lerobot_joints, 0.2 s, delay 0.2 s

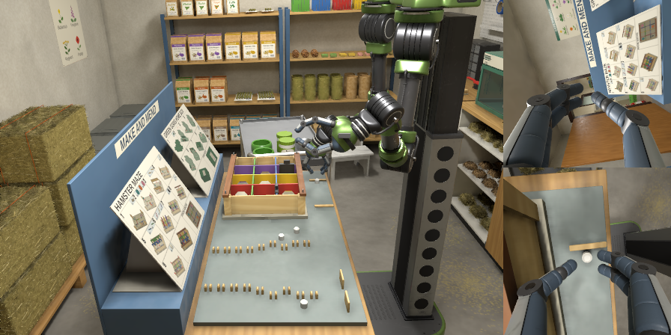R joints -43 -15 113 -34 -80 -139, 340 -86 939, -9 -24 -97, -100 6 8, 30, tips 0 -24 145, 12 23 146, -12 23 146. L joints 60 8 130 40 -98 -57, 479 511 1322, 99 -16 0, 5 33 -94, 12, tips 0 15 145, 12 -14 147, -12 -14 147. Torso joints 781. Base. Camera 598 1597 1710, 2 -91 -40, -100 0 -4
{"right_j1.pos": -42.5, "right_j2.pos": -15.3, "right_j3.pos": 113.2, "right_j4.pos": -33.7, "right_j5.pos": -80.5, "right_j6.pos": -139.3, "right_grip.pos": 24, "right_thumb_x.pos": 0.0, "right_thumb_y.pos": -23.7, "right_thumb_z.pos": 145.3, "right_index_x.pos": 11.5, "right_index_y.pos": 23.1, "right_index_z.pos": 146.5, "right_middle_x.pos": -11.5, "right_middle_y.pos": 23.1, "right_middle_z.pos": 146.5, "left_j1.pos": 60.1, "left_j2.pos": 8.4, "left_j3.pos": 130.3, "left_j4.pos": 40.2, "left_j5.pos": -98.5, "left_j6.pos": -57.2, "left_grip.pos": 10, "left_thumb_x.pos": 0.0, "left_thumb_y.pos": 14.9, "left_thumb_z.pos": 145.1, "left_index_x.pos": 11.5, "left_index_y.pos": -14.0, "left_index_z.pos": 146.6, "left_middle_x.pos": -11.5, "left_middle_y.pos": -14.4, "left_middle_z.pos": 146.5, "t1.pos": 781.0, "forward.pos": 0.0, "left.pos": 0.0, "turn_left.pos": 0.0}

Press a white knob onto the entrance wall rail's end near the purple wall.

{"right_j1.pos": -42.6, "right_j2.pos": -15.0, "right_j3.pos": 111.6, "right_j4.pos": -33.8, "right_j5.pos": -79.4, "right_j6.pos": -138.4, "right_grip.pos": 24, "right_thumb_x.pos": 0.0, "right_thumb_y.pos": -24.1, "right_thumb_z.pos": 145.2, "right_index_x.pos": 11.5, "right_index_y.pos": 23.2, "right_index_z.pos": 146.4, "right_middle_x.pos": -11.5, "right_middle_y.pos": 23.2, "right_middle_z.pos": 146.4, "left_j1.pos": 60.1, "left_j2.pos": 8.4, "left_j3.pos": 130.3, "left_j4.pos": 40.2, "left_j5.pos": -98.5, "left_j6.pos": -57.2, "left_grip.pos": 10, "left_thumb_x.pos": 0.0, "left_thumb_y.pos": 14.3, "left_thumb_z.pos": 145.2, "left_index_x.pos": 11.5, "left_index_y.pos": -13.6, "left_index_z.pos": 146.7, "left_middle_x.pos": -11.5, "left_middle_y.pos": -14.5, "left_middle_z.pos": 146.5, "t1.pos": 781.0, "forward.pos": -0.1, "left.pos": 0.0, "turn_left.pos": 0.0}
